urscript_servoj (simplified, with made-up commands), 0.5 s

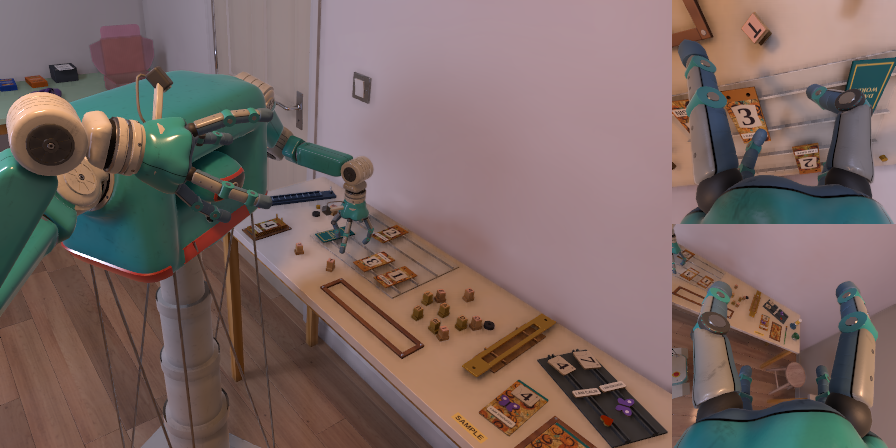R joints 33 72 24 122 -68 73 -80, 377 -285 620, 54 77 -34, 77 -61 -15, 126, tips 0 -73 123, 72 0 123, 0 72 123, -72 0 123. L joints -21 48 4 119 47 -92 19, 227 471 74, -1 0 -100, -99 -11 1, 66, tips 0 40 123, 90 0 114, 0 -39 123, -93 0 111. Torso joints 581. Base. Camera 728 -792 898, -35 79 -50, 90 43 5
right: servoj([0.5808, 1.2487, 0.4108, 2.1311, -1.1853, 1.2826, -1.3938])
right: rq_move(0)
right: set_thumb([0.000, -0.073, 0.123])
right: set_index([0.072, 0.000, 0.123])
right: set_middle([0.000, 0.072, 0.123])
right: set_ring([-0.072, 0.000, 0.123])
left: servoj([-0.3748, 0.8301, 0.0663, 2.0720, 0.8152, -1.6075, 0.3239])
left: rq_move(122)
left: set_thumb([0.000, 0.040, 0.123])
left: set_index([0.090, 0.000, 0.114])
left: set_middle([0.000, -0.039, 0.123])
left: set_ring([-0.093, 0.000, 0.111])
set_torso([0.581])
set_base([0.000, 0.000, 0.0000])

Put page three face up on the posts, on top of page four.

right: servoj([0.5803, 1.2491, 0.4125, 2.1321, -1.1844, 1.2831, -1.3930])
left: servoj([-0.1047, 0.9268, -0.1751, 1.8412, 0.8786, -1.4986, -0.2296])
left: rq_move(120)
left: set_thumb([0.000, 0.041, 0.123])
left: set_index([0.094, 0.000, 0.110])
left: set_middle([0.000, -0.040, 0.123])
left: set_ring([-0.096, 0.000, 0.108])
set_base([0.000, 0.000, 0.0001])
